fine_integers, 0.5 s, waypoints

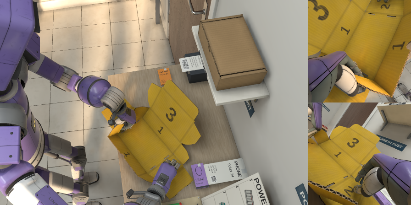R 492 -181 30, 33 40 -85, 55 66 52, 10, tips 15 35 125, 21 59 125, 4 59 126, -13 60 121. L 326 34 19, -47 2 -88, -88 4 47, 9, tips 15 -33 124, 21 -56 124, 4 -57 123, -12 -62 121. Base. Camera 392 -522 1214, 7 47 -88, 98 -18 -2
49177,-18053,3016,9725,26900,7519,951,1513,3455,12479,2074,5919,12546,389,5893,12565,-1267,5965,12118,32621,3449,1865,19014,-19996,-4986,883,1515,-3262,12406,2054,-5638,12361,438,-5653,12271,-1228,-6152,12135,0,0,0

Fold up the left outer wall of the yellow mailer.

48435,-17808,1749,10463,26584,7246,1060,1488,3299,12478,2055,5946,12573,390,5919,12585,-1266,5970,12115,32667,4446,1386,18510,-20395,-5168,1415,1522,-3226,12400,2058,-6129,12520,431,-6233,12516,-1244,-6288,12184,21,0,1
